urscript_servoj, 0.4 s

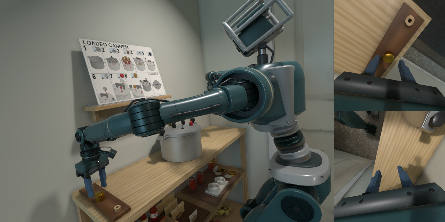R joints 125 60 -114 114 -71 90 -70, 397 -270 234, -1 0 -100, 87 50 -1, 46. L joints 84 68 -96 65 -87 79 -164, 472 548 60, -2 0 -100, -33 94 1, 52. Torso joints 371. Base. Camera -151 789 397, 68 -73 -13, -74 -67 -12
servoj([2.1897, 1.0488, -1.9950, 1.9926, -1.2416, 1.5760, -1.2154]) # right
rq_move(149) # right
servoj([1.4583, 1.1884, -1.6767, 1.1292, -1.5213, 1.3781, -2.8683]) # left
rq_move(134) # left
set_torso([0.371])
set_base([0.000, 0.000, 0.0000])

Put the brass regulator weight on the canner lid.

servoj([1.4407, 1.1836, -1.6787, 1.1284, -1.5214, 1.3585, -2.8626]) # left
set_base([0.000, 0.000, -0.0001])
